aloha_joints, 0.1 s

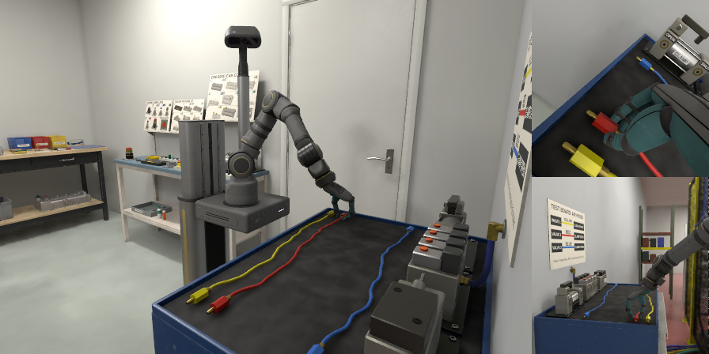R joints 137 -28 116 116 75 42 -63, 499 -23 14, -7 20 -98, 100 2 -7, 10, tips 13 27 104, 18 51 106, 4 49 104. Torso joints 570. Base. Camera 853 -885 324, -59 78 -20, 80 60 0
[2.383, -0.481, 2.028, 2.029, 1.301, 0.728, -1.104, 0.12, 0.013, 0.027, 0.104, 0.018, 0.051, 0.106, 0.004, 0.049, 0.104, 0.570, 0.000, 0.000, 0.000]

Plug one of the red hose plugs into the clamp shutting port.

[2.304, -0.432, 1.935, 1.998, 1.180, 0.763, -0.991, 0.00, 0.014, 0.040, 0.100, 0.017, 0.041, 0.103, 0.004, 0.045, 0.103, 0.570, 0.000, 0.000, 0.000]
